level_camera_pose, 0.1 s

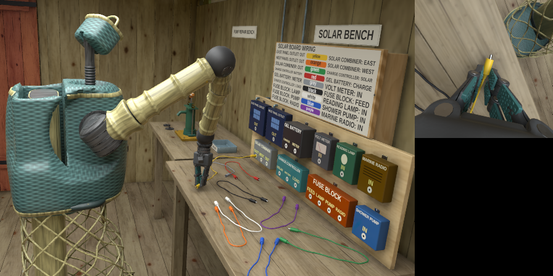R 6 691 1778, -4 100 -9, -90 0 44, 14. Base. Camera 726, 1 26 97, 100 -5 0
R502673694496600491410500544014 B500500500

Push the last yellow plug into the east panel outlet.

R501661696497600491405500531000
